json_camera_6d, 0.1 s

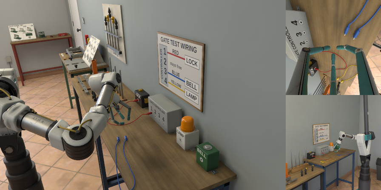R -98 133 1323, 36 66 66, -93 27 23, 26, tips 0 -20 200, 17 10 199, -17 10 200. Base. Camera 720, -7 -92 -39
{"arm": {"position": [-0.098, 0.133, 1.323], "rotation": [0.028, 0.702, -0.711, -0.934, 0.272, 0.232], "gripper": 0.026, "thumb": [0.000, -0.020, 0.200], "index": [0.017, 0.010, 0.199], "middle": [-0.017, 0.010, 0.200]}, "base": [0.000, 0.000, 0.000]}

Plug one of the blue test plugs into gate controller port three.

{"arm": {"position": [-0.098, 0.167, 1.279], "rotation": [0.152, 0.629, -0.763, -0.983, 0.179, -0.047], "gripper": 0.027, "thumb": [0.000, -0.020, 0.200], "index": [0.017, 0.009, 0.199], "middle": [-0.017, 0.010, 0.200]}, "base": [0.000, 0.000, 0.000]}
